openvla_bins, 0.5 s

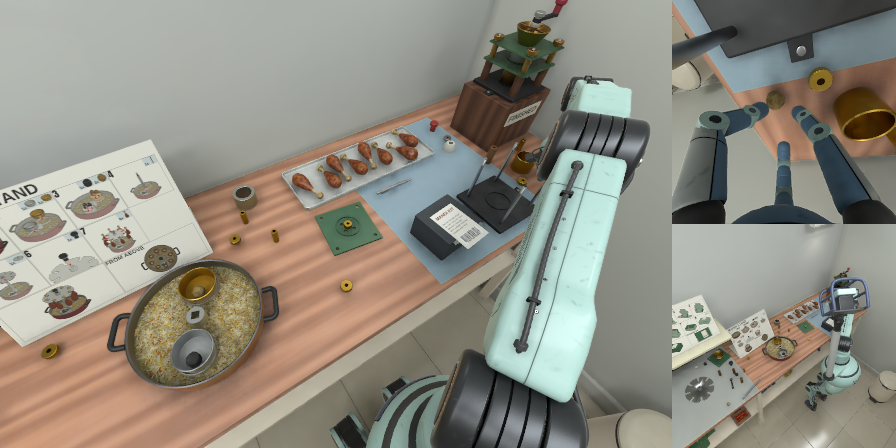R 596 -128 860, 22 60 77, 23 -80 55, 45, tips 0 -29 147, 13 12 155, -39 22 147. Base. Head -32 52. Camera 650, 0 -62 -79

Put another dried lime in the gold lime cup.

131 142 137 128 128 128 80 128 128 128 128 128 128 128 128 128 128 128 128 128 128
